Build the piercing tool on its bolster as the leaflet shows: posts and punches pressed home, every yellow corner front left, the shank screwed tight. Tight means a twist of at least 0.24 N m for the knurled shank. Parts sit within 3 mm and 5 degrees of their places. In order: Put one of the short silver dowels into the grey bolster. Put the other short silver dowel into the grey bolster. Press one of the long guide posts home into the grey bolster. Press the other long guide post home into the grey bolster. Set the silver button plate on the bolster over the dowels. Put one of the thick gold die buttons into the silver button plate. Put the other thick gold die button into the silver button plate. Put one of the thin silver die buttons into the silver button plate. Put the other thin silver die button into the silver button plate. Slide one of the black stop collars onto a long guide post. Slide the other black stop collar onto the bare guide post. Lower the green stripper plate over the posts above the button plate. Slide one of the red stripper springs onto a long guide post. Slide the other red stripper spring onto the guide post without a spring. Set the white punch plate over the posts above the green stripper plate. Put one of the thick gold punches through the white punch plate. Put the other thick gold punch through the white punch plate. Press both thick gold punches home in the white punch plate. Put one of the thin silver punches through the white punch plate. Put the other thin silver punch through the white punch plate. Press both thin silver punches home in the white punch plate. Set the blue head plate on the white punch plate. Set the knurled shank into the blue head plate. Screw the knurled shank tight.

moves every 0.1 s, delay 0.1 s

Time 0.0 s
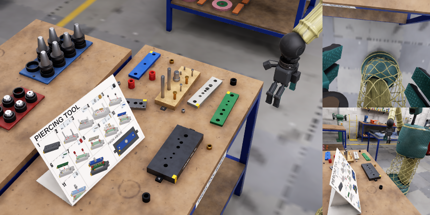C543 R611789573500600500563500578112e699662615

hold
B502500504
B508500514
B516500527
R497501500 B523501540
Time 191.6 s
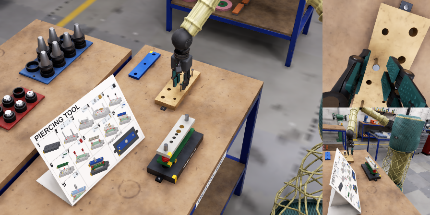C543 R520830642500600500411500546022e597697695

hold
R500499499
hold
R500496499
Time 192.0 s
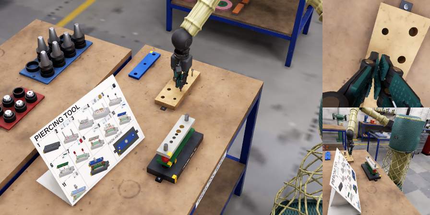C543 R520830642500600500411500546005e597697695

R500491500
R500482500
R501472499e512488504
R500465491e510485501
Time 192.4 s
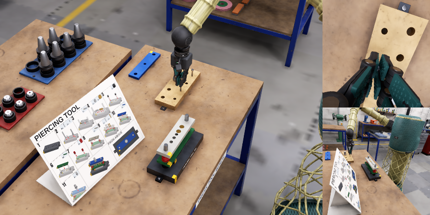C543 R520824642500600500411500546005e600694696

R498463478e504481492
R495465464e495479481
R494468451e488481474
R494472444e484482469
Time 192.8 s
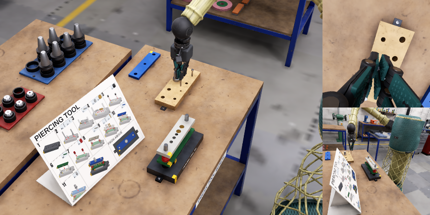C543 R519811634500600500411500546005e600687693

R494477442e481485466
R494482441e480488465
R494484440e480490463
R494486439e480491461
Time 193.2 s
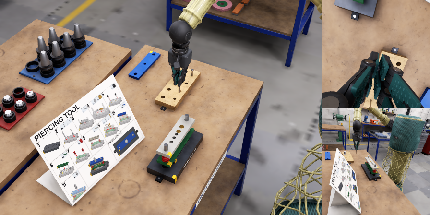C543 R517800609500600500411500546005e592680678

R494488439e480493460
R494490438e480495458
R494493439e481498457
R494495441e482500457
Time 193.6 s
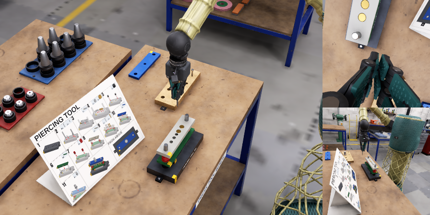C543 R514795583501600500411500546005e583677659

R494498444e483502459
R495500450e485504463
R496504459e487505469
R497507469e489506475
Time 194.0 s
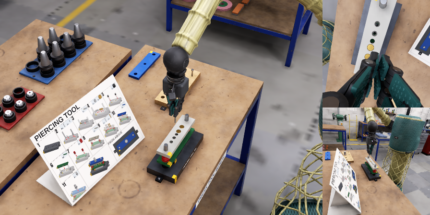C543 R512794556501600500411500546005e574678637

R498511479e492507483
R499512488e494507490
R499510495e496505496
R500506499e498503499
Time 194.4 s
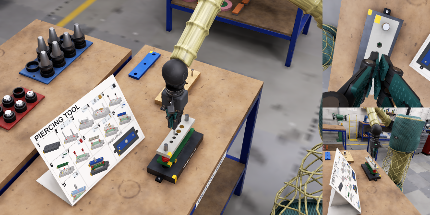C543 R511798548501600500411500546005e572681632

R501503501e500501500
Re501500501
hold
hold
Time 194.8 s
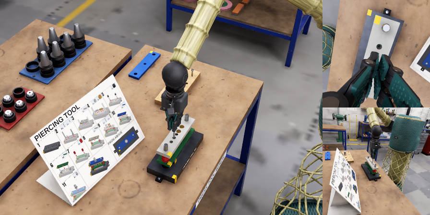C543 R511800548500600500411500546005e571682632

hold
R500501500
R500502500
R500503500
R500504500
R500505500
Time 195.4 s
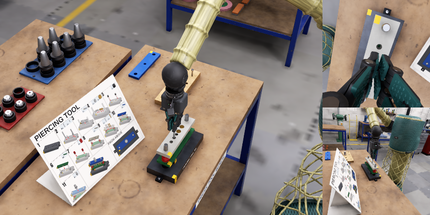C543 R511801548500600500411500546005e571682632

R501505500
R501505499
R500505499
R500505500
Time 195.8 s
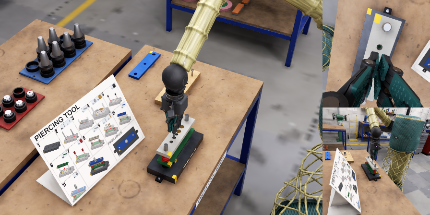C543 R511803548500600500411500546005e570683631

R500505500
R500506500
R500506499
R500505499
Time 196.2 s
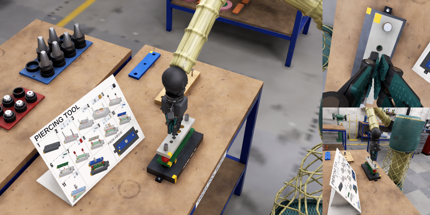C543 R511806548500600500411501546005e569684630

R500505500500500501500
R500506500e498504502
R500506500
R500506500
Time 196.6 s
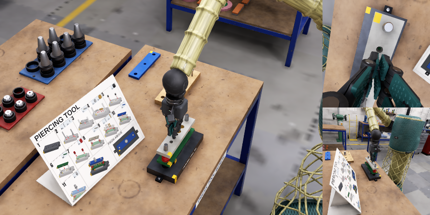C543 R511808548500600500411500546005e569685630

R500505500
R500505500
R500505500
R500506500
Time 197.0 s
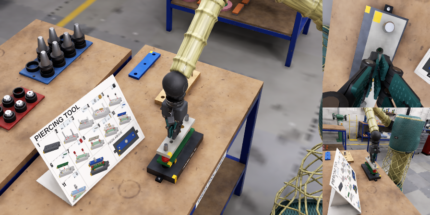C543 R511810548500600500411500546005e568687630

R500506500
R500505500
R500505500
R500505500
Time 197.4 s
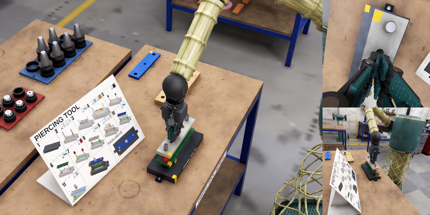C543 R511813548500600500411500546005e567688629

R500504500
R500502500
hold
hold
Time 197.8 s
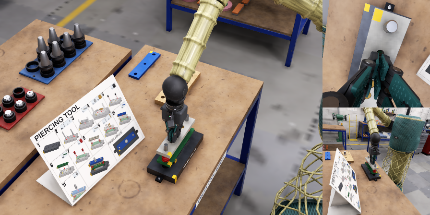C543 R511815548500600500411500546005e567688629

R500500500500500500526
hold
hold
hold
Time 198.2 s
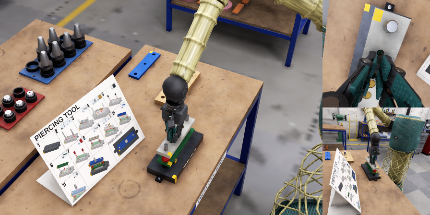C543 R511814548500600500411500546021e567688629

R500500500
R500495500
R501488503
R503480514e509489518
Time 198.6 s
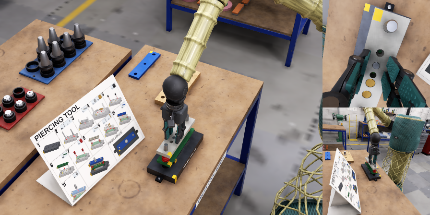C543 R511814548500600500411500546032e567688629

R506476527e513486528
R509478544e518484538
R511483556e522485546
R512489561e524490550
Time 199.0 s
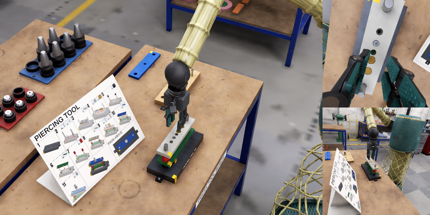C543 R514804563499600500411499546032e576680646

R512494563e525493550
R512498563e525497548
R512500563e526499547
R513503563e527502546
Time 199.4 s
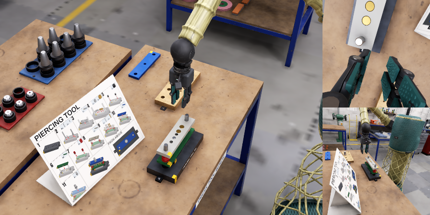C543 R519802590499600499411499546032e587678668

R513504564501501499500e528503544
R513506563e529506543
R512508562e530508542
R512509562e530510540
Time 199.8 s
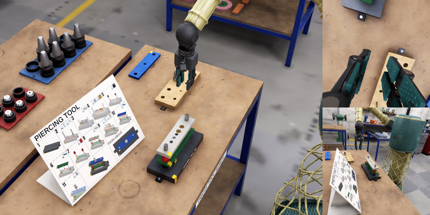C543 R524803614500600500412500547032e597680683

R513512563e531511538
R513515562e530514536
R512517560e529516533
R511520557e525517529
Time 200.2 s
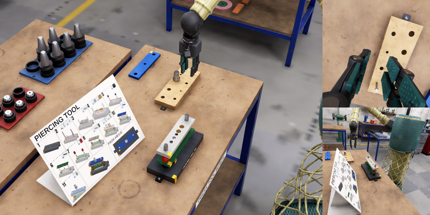C543 R529809641500600499412500547032e610685700

R510523552e521518525
R508525543e515517519
R507528532e507517513
R504527517
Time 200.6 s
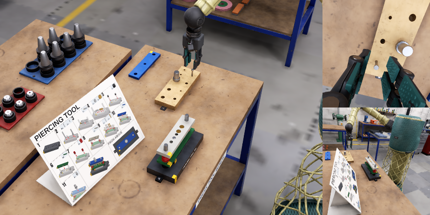C543 R533818664500600499412500547032e620693712

R501524505
R500517499
R500510499
hold
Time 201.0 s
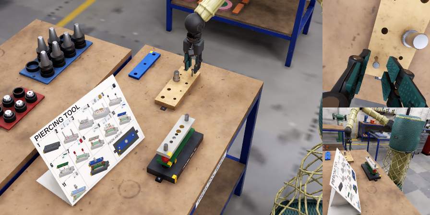C543 R534829669500600500412500547032e618698713

hold
hold
hold
R500500499
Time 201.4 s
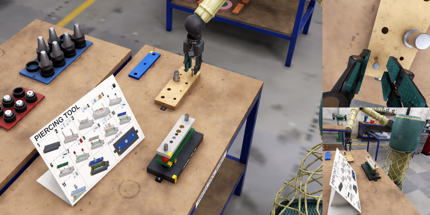C543 R534830669500600500412500547032e618698713

hold
R500500499
hold
R500499498
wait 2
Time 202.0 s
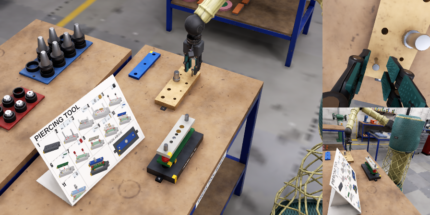C543 R534830668500600500412500547032e617698712

hold
R500500500500500500468
hold
hold
hold
